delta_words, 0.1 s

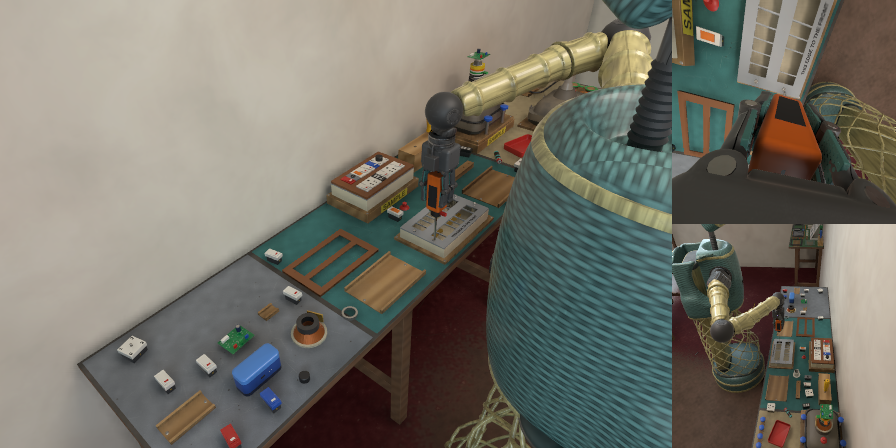R 221 735 1066, -1 100 -3, 73 -2 -69, 42. Camera 933, -3 61 79, 100 6 0

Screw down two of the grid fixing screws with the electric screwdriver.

R right 1 down 5 away 3 tipaway 2 close 17
